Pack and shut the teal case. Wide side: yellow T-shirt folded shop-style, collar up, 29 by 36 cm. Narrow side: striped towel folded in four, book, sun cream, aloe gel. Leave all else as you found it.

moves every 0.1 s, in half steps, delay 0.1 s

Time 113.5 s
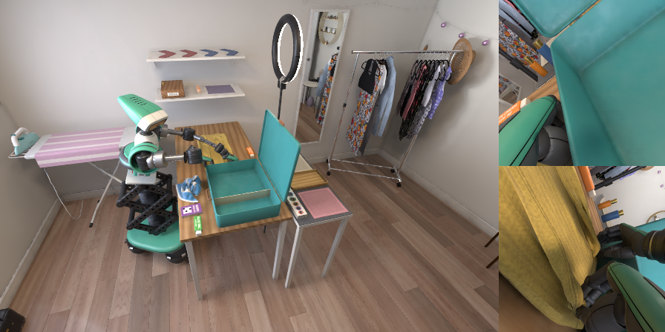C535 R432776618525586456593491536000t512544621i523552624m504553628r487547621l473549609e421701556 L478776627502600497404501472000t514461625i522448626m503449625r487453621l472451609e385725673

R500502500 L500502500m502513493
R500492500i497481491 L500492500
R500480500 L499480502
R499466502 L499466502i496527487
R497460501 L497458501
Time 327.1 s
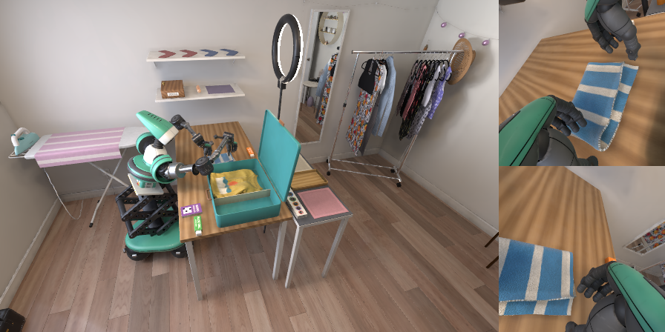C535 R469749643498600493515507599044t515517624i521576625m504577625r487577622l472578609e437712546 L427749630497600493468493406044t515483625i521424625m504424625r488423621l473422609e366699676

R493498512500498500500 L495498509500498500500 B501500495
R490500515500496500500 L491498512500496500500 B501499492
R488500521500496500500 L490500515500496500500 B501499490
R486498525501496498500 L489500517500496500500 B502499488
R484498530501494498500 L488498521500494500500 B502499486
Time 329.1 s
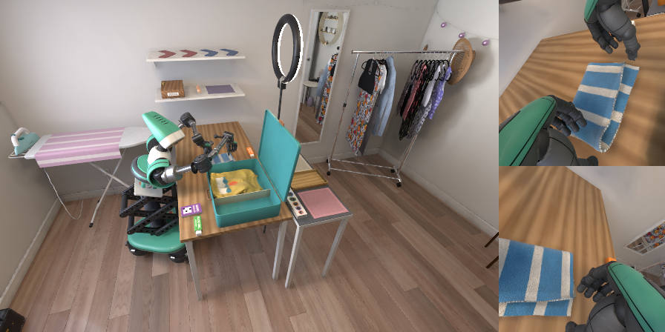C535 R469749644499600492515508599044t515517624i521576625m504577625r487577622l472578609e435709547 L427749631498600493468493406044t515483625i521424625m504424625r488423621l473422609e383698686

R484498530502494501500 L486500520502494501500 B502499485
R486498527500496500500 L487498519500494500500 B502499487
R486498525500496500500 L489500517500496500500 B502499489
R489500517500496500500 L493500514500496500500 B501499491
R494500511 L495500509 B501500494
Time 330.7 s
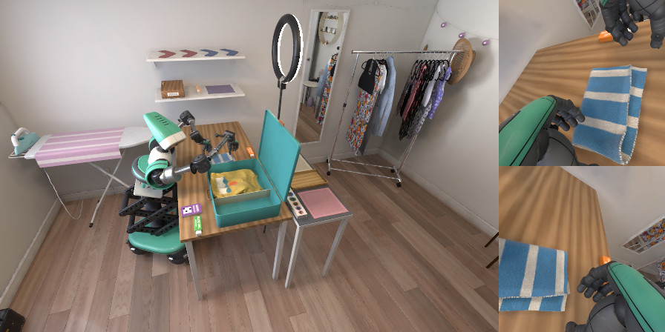C535 R472744641499600494517506598044t515517624i521576625m504577625r487577622l472578609e433708546 L423748643498600496455495411066t515494625i521413625m504412625r488412621l472409609e377700699

R510476472500508500500 L487494553505526498500
R507478469503510499500 L494496545505526498500
R504478461503514499500 L512496543503528497500
R502480456503520499500 L530496545504530495500
R497482452503524499500 L546496549504530495500l500499500
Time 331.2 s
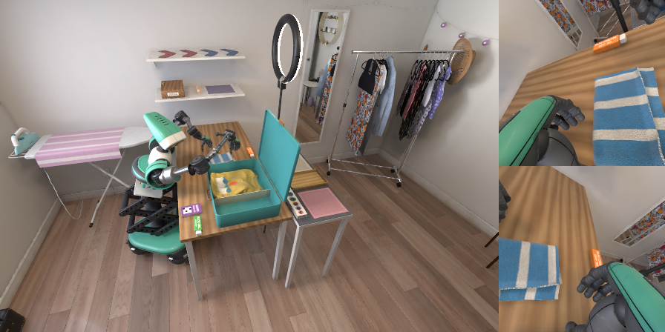C535 R475738633499600496526504597044t515517624i521576625m504577625r487577622l472578609e432706539 L422747658500600500434500425069t515495625i521412625m504411625r488411621l472410609e362706713

R494482449504526500500e479482441 L558496549504528495500
R492484448504530500500 L570496547505528493500
R490486453503530499500 L577496546505528493500e493514506
R485488460503528499500 L580498543504524495500e504508501
R483492466503526497500 L579498536502520494500e514506497
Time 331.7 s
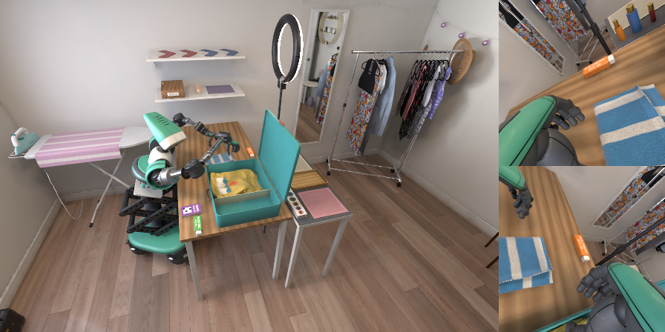C535 R473734620500600500550500587044t515517624i521576625m504577625r487577622l472578609e426702523 L439747671504600503416505446069t515495625i521412625m504411625r488411621l473410609e357713718

R482494479503524499500 L575500528502516494500
R481498487501522498500 L573500523502512494500
R478500492501520498500e494502487 L570502520501510496500
R477500493503518499500e497506486 L568504517500510496500
R477500493503516499500e496504488 L568508517500510496500
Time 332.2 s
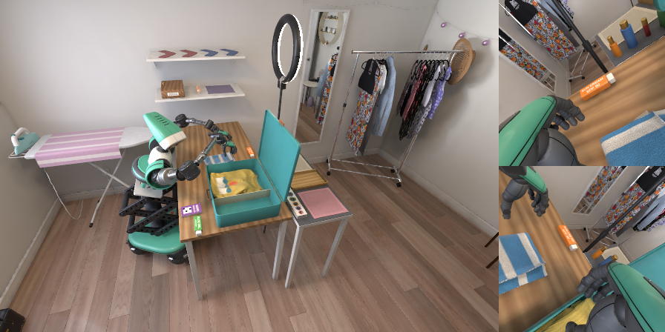C535 R468733614502600502568497573044t515517624i521576625m504577625r487577622l472578609e422700516 L459747679508600504409509459069t515495625i521412625m504411625r488411621l473410609e363715716

R477496493501516498500e495500490 L569510515501508496500
R475500493501516498500e496502492 L569516515501508496500
R475500493501516498500e495500492 L571518516500508496500
R475500493501516498500e496502492 L571524516500506496500
R475498493501514498500e498502493 L572522514501506496500
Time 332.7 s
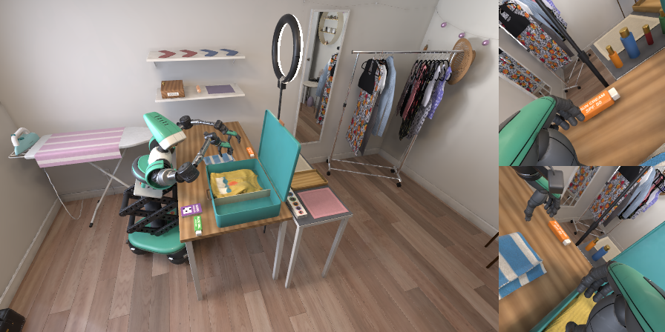C535 R462733612505600504578494562044t515517624i521576625m504577625r487577622l472578609e420701513 L477750684511599504406511468069t515495625i521412625m504411625r488411621l473410609e372717711

R473500492501512498500e498502493 L572522514
R474500490501512498500e498502495 L572524512499504497500
R473500492501512498500e500504496 L573530510
R473500492500512500500e500504496 L571530509499502497500
R477498493500508500500e501504498 L561524508
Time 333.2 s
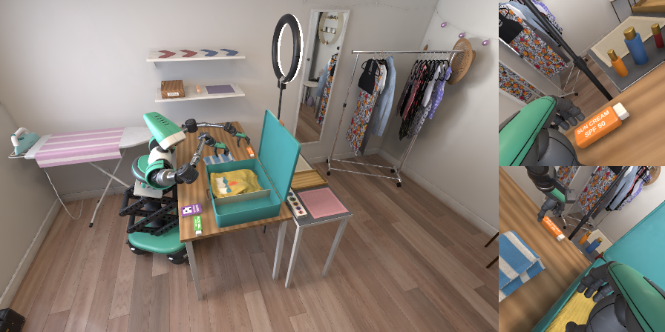C535 R455733610507600504586492551044t515517624i521576625m504577625r487577622l472578609e420701511 L497757689512599504405513472069t515495625i521412625m504411625r488411621l473410609e385720702

R481498495500506500500e503504499 L545518504
L525508501
hold
L500500496501500498500
hold
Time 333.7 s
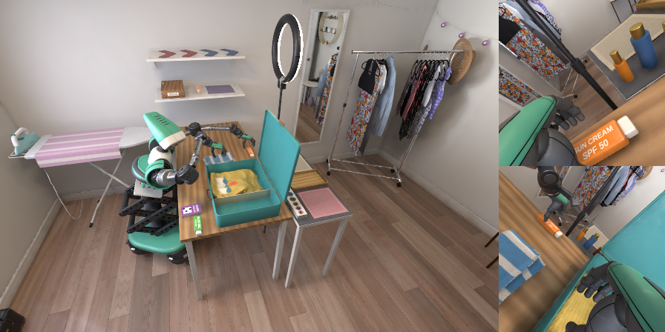C535 R451732609507600504588491547044t515517624i521576625m504577625r487577622l472578609e420702511 L507761691513599504405513473069t515495625i521412625m504411625r488411621l473410609e393724694

hold
L500498500
hold
L502504501
L507512503499500502500
L511522504499500504500
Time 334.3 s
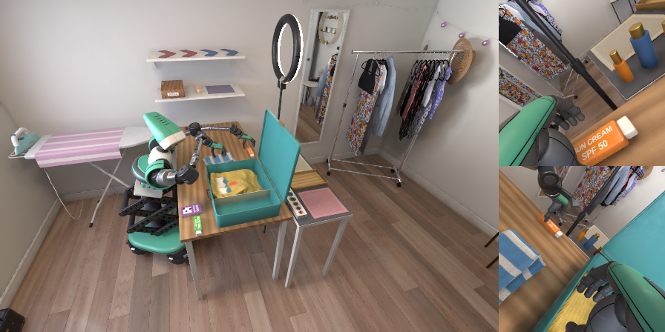C535 R451732609507600504588492547044t515517624i521576625m504577625r487577622l472578609e420702511 L507762691513599504405514473069t515495625i521412625m504411625r488411621l473410609e393724694

L512532507499500504500
L509538505499500504500
L506538502499500504500
L503534499
L500528500499500502500
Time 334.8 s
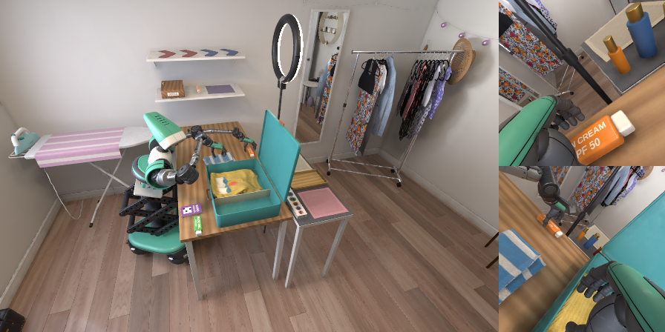C535 R451733609507600504588492547044t515517624i521576625m504577625r487577622l472578609e420702511 L510771692509600502404510473069t515495625i521412625m504411625r488411621l473410609e397728689

L497520501
hold
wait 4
L500498500
hold
hold
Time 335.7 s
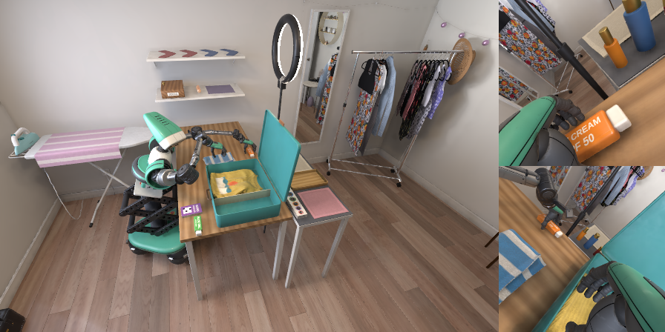C535 R451733609507600504588492547044t515517624i521576625m504577625r487577622l472578609e420702511 L510775692509600502404509473069t515495625i521412625m504411625r488411621l473410609e397730689

Lt500498500i500503500m500503500r500503500l500502500
Lt500496500i500506500m500505500r500505500l500504500
Lm500505500r500505500l500503500
Lt500496500i500505500m500505500r500505500l499500499
Lt500496500i500505500m500505500r500505500l499498498
Lt500496500i500505500m500505500r500505500l499497498
